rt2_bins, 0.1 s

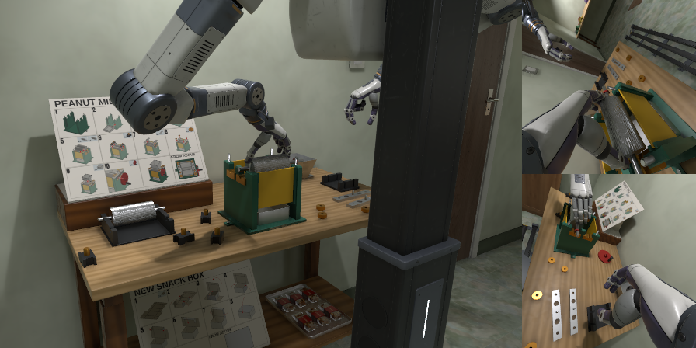R 407 -389 1048, 0 0 -100, 58 82 1, 39, tips 15 20 124, 23 73 125, 6 73 125, -10 41 66, -22 39 59. L 389 -4 973, 38 0 -93, 2 100 1, 96, tips 16 16 121, 22 -114 119, 5 -113 124, -12 -106 122, -28 -104 102. Base. Camera -586 644 1261, 81 -52 -28, -54 -84 1

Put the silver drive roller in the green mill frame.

0 128 128 128 128 128 128 153 128 128 128 128 128 128 128 128 128 128 128 128 128 128 128 128 128 124 128 128 128 0 128 128 128 128 128 128 128 128 128 128 128 128 128 128 128 128 128 128
